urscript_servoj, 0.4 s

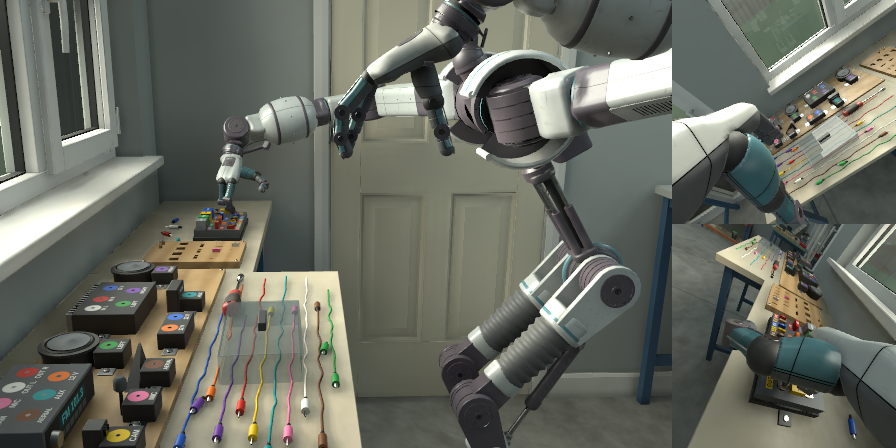R joints 114 61 -96 79 126 -63 -73, 759 -397 42, -1 1 -100, 20 98 1, 0, tips 116 60 78, 26 80 137, 9 54 93. L joints 102 131 -53 128 112 -63 3, 360 582 369, 0 -1 -100, -100 0 0, 119, tips 22 14 152, 30 -130 154, 6 -130 154. Torso joints 388. Base. Camera 445 1503 487, 0 -97 -25, -100 0 0
servoj([1.9862, 1.0727, -1.6690, 1.3763, 2.2013, -1.1069, -1.2811]) # right
rq_move(255) # right
set_thumb([0.116, 0.060, 0.078]) # right
set_index([0.026, 0.080, 0.137]) # right
set_middle([0.009, 0.054, 0.093]) # right
servoj([1.7811, 2.2835, -0.9290, 2.2271, 1.9567, -1.0947, 0.0489]) # left
rq_move(0) # left
set_thumb([0.022, 0.014, 0.152]) # left
set_index([0.030, -0.130, 0.154]) # left
set_middle([0.006, -0.130, 0.154]) # left
set_torso([0.388])
set_base([0.000, 0.000, 0.0000])

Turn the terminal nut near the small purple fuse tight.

servoj([1.9801, 0.9571, -1.6491, 1.2318, 2.2483, -1.3889, -1.6434]) # right
set_index([0.027, 0.076, 0.135]) # right
servoj([1.7825, 2.2854, -0.9272, 2.2266, 1.9581, -1.0965, 0.0470]) # left
set_torso([0.387])
